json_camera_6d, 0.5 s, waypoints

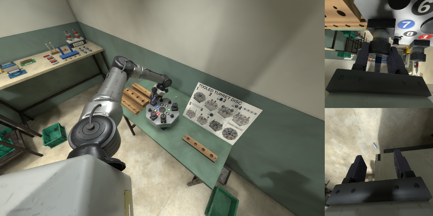R 261 568 20, 0 62 78, 80 47 -38, 61. L -75 -74 854, -57 71 42, 47 70 -54, 40. Base. Head 75 52. Camera 770, 0 -62 -78
{"right": {"position": [0.261, 0.568, 0.020], "rotation": [0.606, -0.623, 0.495, 0.796, 0.474, -0.377], "gripper": 0.061}, "left": {"position": [-0.075, -0.074, 0.854], "rotation": [0.673, 0.113, 0.731, 0.471, 0.696, -0.541], "gripper": 0.040}, "base": [0.000, 0.000, 0.000], "head": [1.315, 0.899]}

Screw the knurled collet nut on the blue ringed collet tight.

{"right": {"position": [0.261, 0.568, 0.020], "rotation": [0.606, -0.623, 0.495, 0.796, 0.474, -0.377], "gripper": 0.061}, "left": {"position": [-0.075, -0.073, 0.854], "rotation": [0.623, 0.751, 0.222, -0.582, 0.633, -0.510], "gripper": 0.031}, "base": [0.000, 0.000, 0.000], "head": [1.315, 0.899]}
